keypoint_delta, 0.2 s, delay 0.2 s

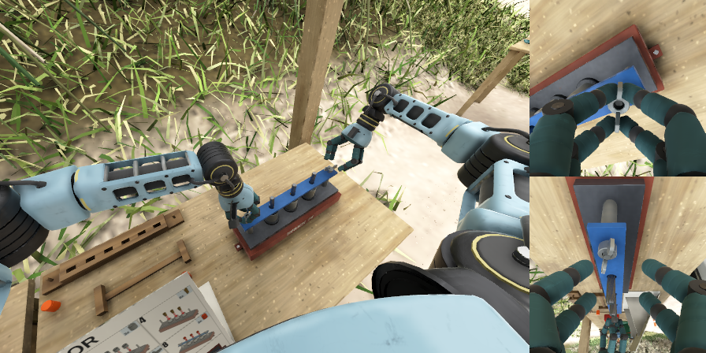R 241 467 448, -44 85 -29, 56 1 -83, 44, tips 18 -30 131, 19 30 131, -19 30 131, -19 -30 131. L -51 491 267, 20 98 3, -98 20 -7, 0, tips 19 9 130, 19 -5 130, -19 -7 130, -19 7 131. Base. Camera 675, 0 77 64, 100 0 0

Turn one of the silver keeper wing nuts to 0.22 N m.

R507521497498501504503501497t500499500i500501500m500501500r500500500 L500511501500500498500500497t500482490i499530478m499526484r499473482 B500500500
